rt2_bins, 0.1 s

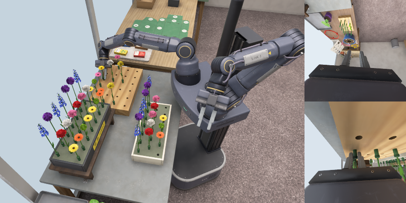R 533 -478 819, 29 68 -67, -92 40 0, 14. L 302 369 1234, 51 51 -69, -71 71 0, 26. Base. Camera 665 744 1914, -25 -61 -75, -93 38 1

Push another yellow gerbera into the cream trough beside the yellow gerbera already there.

0 128 128 134 128 128 128 225 128 128 128 128 128 128 195 128 128 128
